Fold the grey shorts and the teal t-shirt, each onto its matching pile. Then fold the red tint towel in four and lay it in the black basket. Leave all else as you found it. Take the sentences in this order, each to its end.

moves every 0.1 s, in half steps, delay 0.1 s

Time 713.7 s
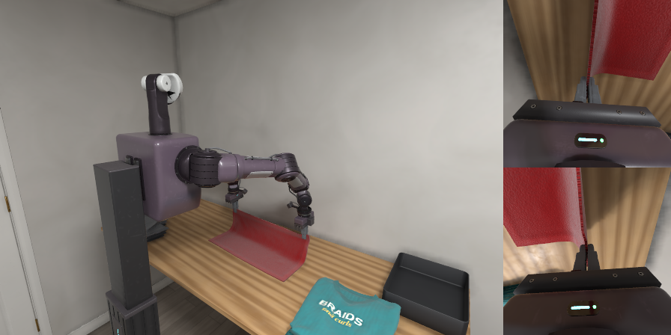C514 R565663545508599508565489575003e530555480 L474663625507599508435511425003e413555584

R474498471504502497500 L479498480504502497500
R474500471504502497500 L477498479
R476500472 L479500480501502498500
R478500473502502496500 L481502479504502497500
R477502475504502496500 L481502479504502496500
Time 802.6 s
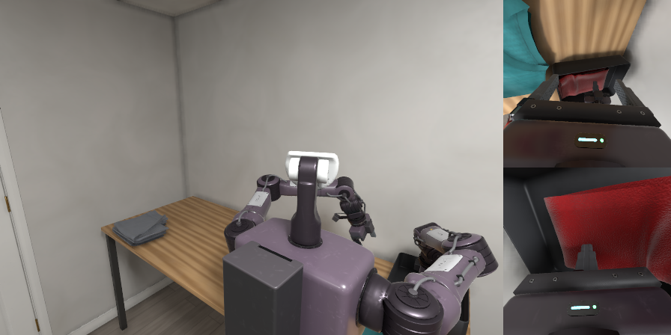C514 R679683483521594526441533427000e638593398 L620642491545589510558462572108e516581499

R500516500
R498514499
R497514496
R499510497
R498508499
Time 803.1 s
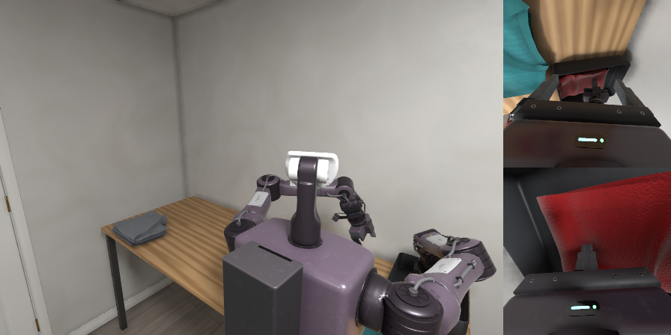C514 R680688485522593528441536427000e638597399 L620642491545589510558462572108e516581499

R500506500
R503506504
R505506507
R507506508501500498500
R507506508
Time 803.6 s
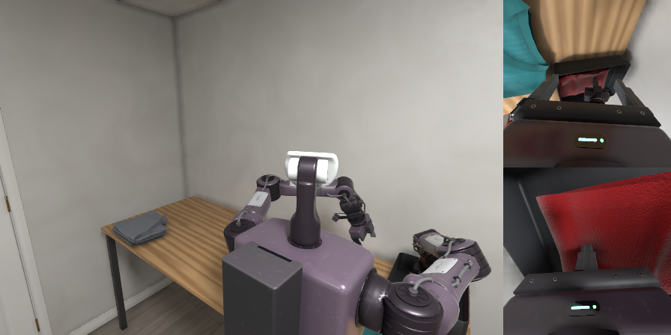C514 R681689486522593528441536428000e636598401 L620642491546589510558462572108e516581499

R509506509
R508506511
R508506511
R505506507
R503504504501500498500
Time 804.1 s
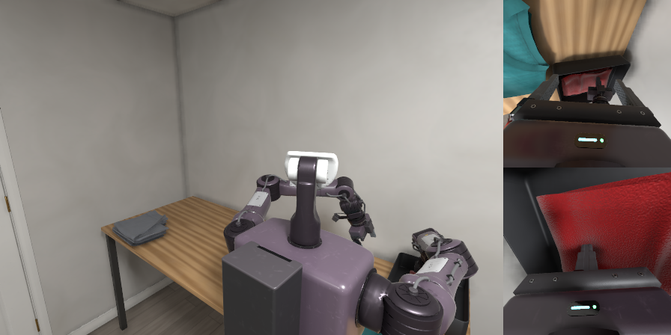C514 R684689489523593529442537428000e632601406 L620642491546589510558462572108e516581499

hold
hold
hold
R497500496
R496494496
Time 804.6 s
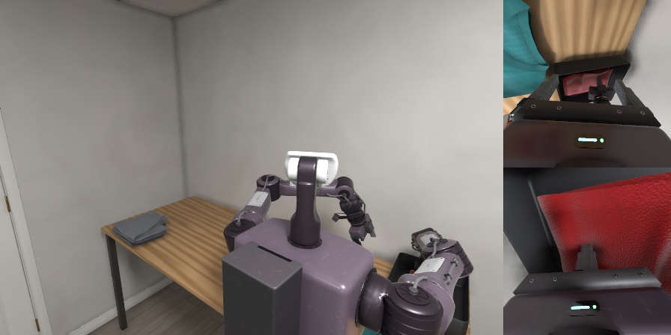C514 R684688490524593529442538428000e632602407 L620642491546589510558462572108e516581499

R496486496
R496478494
R495474493
R493470492500500500510
R494466490501500503509
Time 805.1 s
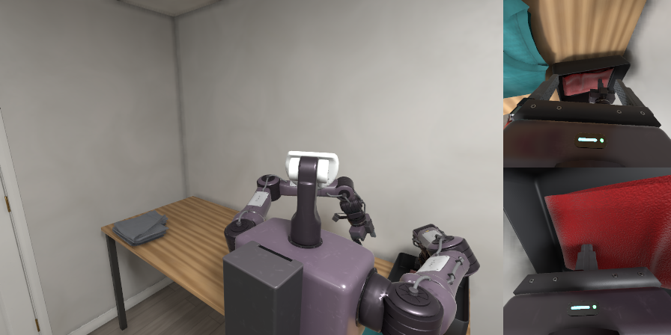C514 R684685490524593529442538428000e633598405 L621643491545589510558462572108e516581499

R494462486503498504522
R496456478504498504500
R497450470504498504532
R498446463504498506500e520464461
R499444457504496506540
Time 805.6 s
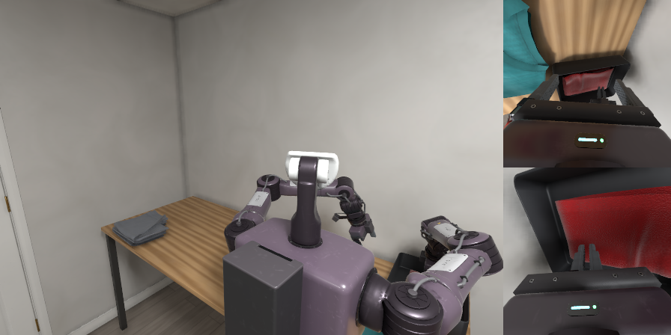C514 R683674486521592532442538428008e639590396 L620642491545589510558462572108e516581499

R503446454504496504540
R504450453504498506540
R507454450505496507540
R509456446507496508540
R513458439506496510536
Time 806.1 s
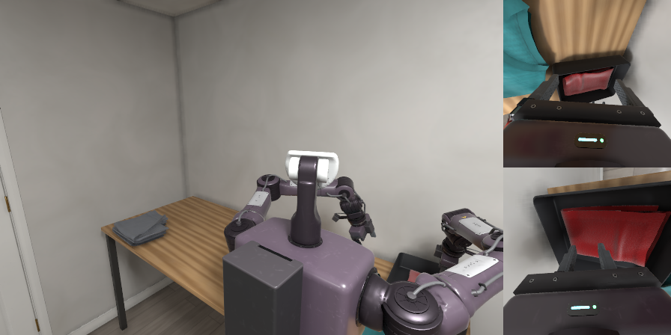C514 R685659473514592537442538428041e646581379 L620642491545589510558462572108e516581499

R517458435505496507538
R518460433505496507500
R519460431507496508522
R521458432507496508500e500490451
R520460434505496507507e496488458
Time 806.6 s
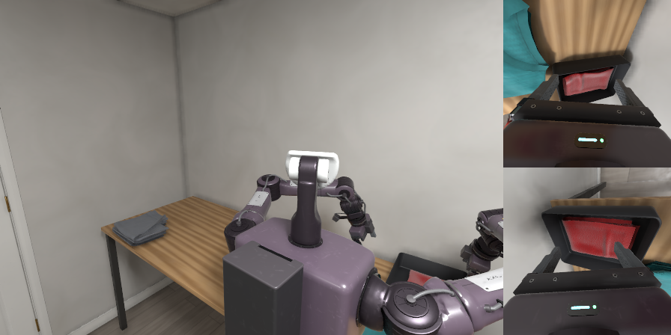C514 R691647454505590544442538428103e649579360 L621642491545589510558462572108e516581499

R513468448504496506500
R507476463502498505500
R503486481501498503500
hold
hold
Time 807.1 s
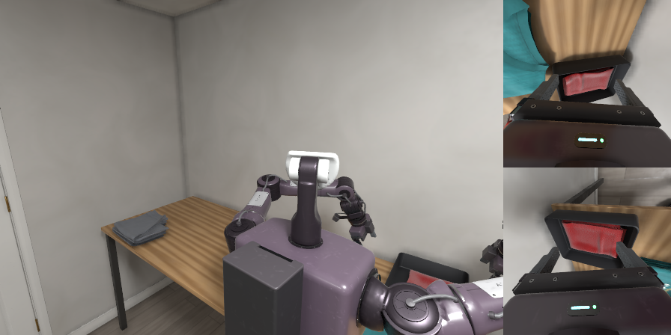C514 R695641443499589546442537428110e648577351 L621642491545589510558462572108e516581499

hold
hold
hold
R496498500
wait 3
R490494493 L483494503
R485488486 L465488507
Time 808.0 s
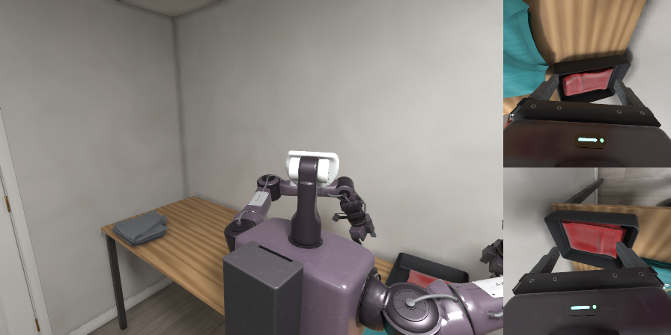C514 R695641443499589546442537428110e648577351 L620642491545589510558462572108e516581499

R477480475 L445480513
R471478468 L432476515e442494513
R470476465 L429476516e439492510
R472478466 L429478516e440496508
R474480467 L429478516e437494504
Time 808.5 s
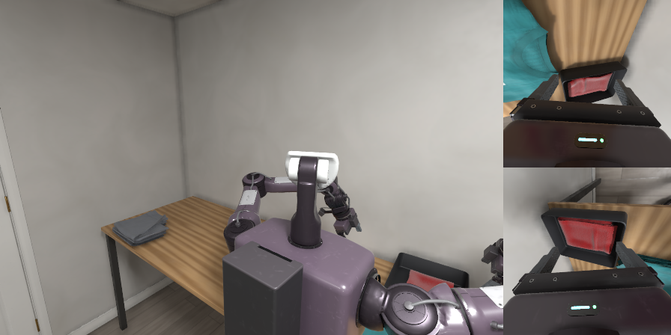C514 R690636436500589546442538428110e647577342 L606638494546588510558462572108e502580502

R473478469 L431476517e434484498
R471478468 L429476516e436486495
R472476466 L429476516
R472476466 L429478516
R471478468 L429478516e436492486
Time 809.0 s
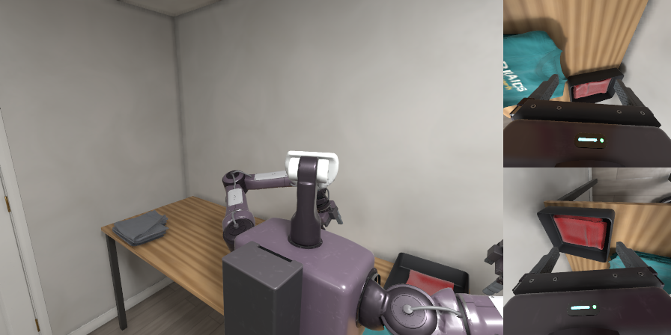C514 R682630426500589546442538428110e645579331 L585631499546588510558462572108e483578501

R471480468 L429478516e435494483
R472478466 L429476516e441506484
R472478466 L429478516e443504480
R473478469 L433478518e445504479
R479482474 L446480513e460504482
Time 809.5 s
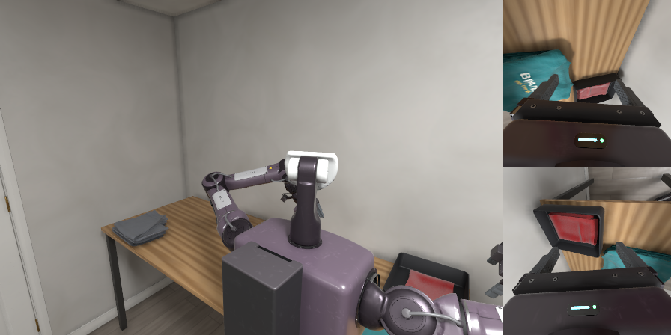C514 R676625418500589546442537428110e642582323 L568625503546588510558462572108e464578496

R485488481 L460488509e473502487
R491494491 L480494504e487500494
R497498496 L494498499e501496498
hold
hold
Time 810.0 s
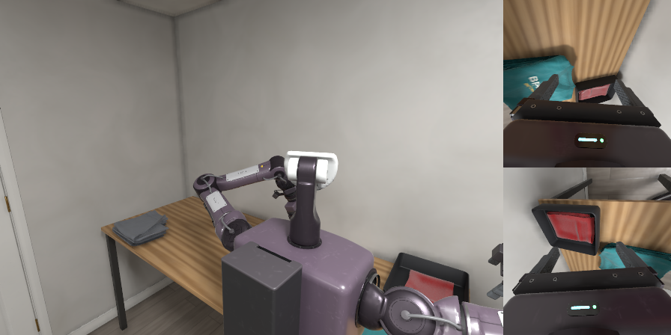C514 R673622414499589546442537428110e641584320 L559622505545589509558462572108e456579493

hold
hold
hold
hold
hold
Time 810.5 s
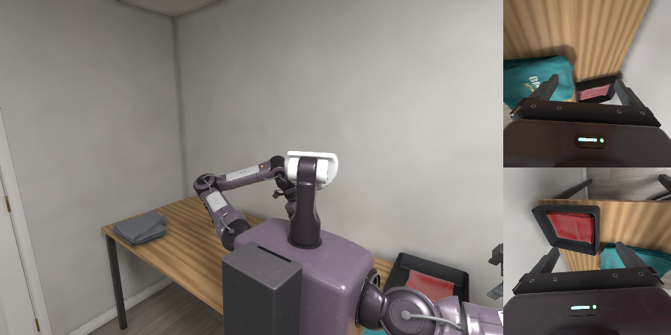C514 R673622414499589546442537428110e641584320 L559622505545589510558462572108e456579493

hold
hold
hold
hold
hold
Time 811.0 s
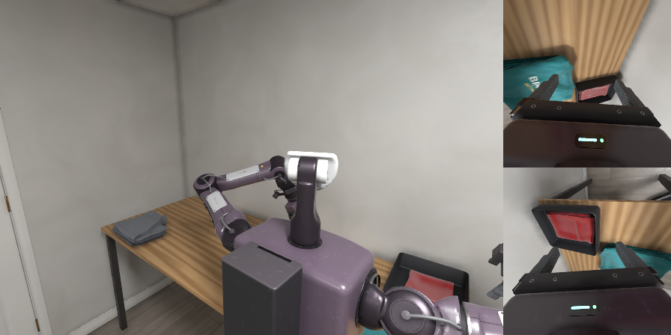C514 R673622414499589546442537428110e641584320 L559622505545589510558462572108e456579493

done
